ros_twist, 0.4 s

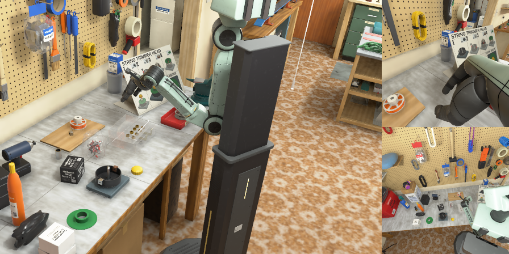R 439 252 216, 37 41 -84, 78 -62 4, 15, tips 19 32 148, 20 80 150, 8 52 89, -13 49 79. Base. Camera -1136 1157 1128, 66 -56 -50, -60 -80 10

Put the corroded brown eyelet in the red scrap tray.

twist: {linear: {x: -0.072, y: 0.122, z: 0.019}, angular: {x: -0.10, y: 0.03, z: 0.70}}
gripper: {position: 0.013}
thumb: {thumb_x: 0.001, thumb_y: 0.002, thumb_z: 0.000}
index: {index_x: 0.000, index_y: -0.001, index_z: 0.000}
middle: {middle_x: 0.000, middle_y: 0.000, middle_z: 0.000}
ring: {ring_x: 0.000, ring_y: 0.000, ring_z: 0.000}
cmd_vel: {linear: {x: 0.000, y: 0.000}, angular: {z: 0.000}}
